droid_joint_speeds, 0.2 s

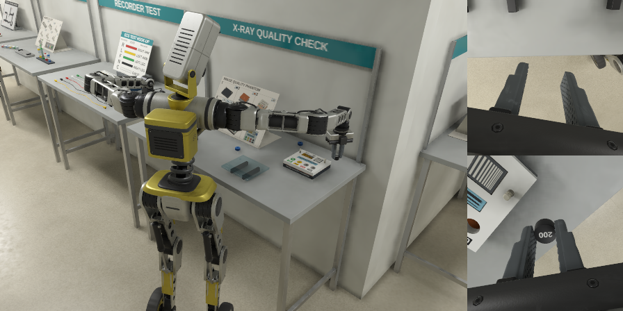R joints 83 87 -96 71 -86 78 137, 354 -617 97, 1 0 -100, 46 -89 1, 22. L joints 100 65 -111 98 -87 77 -12, 440 355 115, 0 0 -100, -69 -72 0, 38. Torso joints 476. Base. Camera -1293 -584 984, 84 23 -49, 27 -96 0

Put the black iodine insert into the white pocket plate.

[0.09, 0.48, 0.20, 1.21, -0.25, 0.27, 0.23, 1.00, 0.00, 0.00, 0.00, 0.00, 0.00, 0.00, 0.00, 0.66, 0.000, 0.000, 0.000, 0.00]
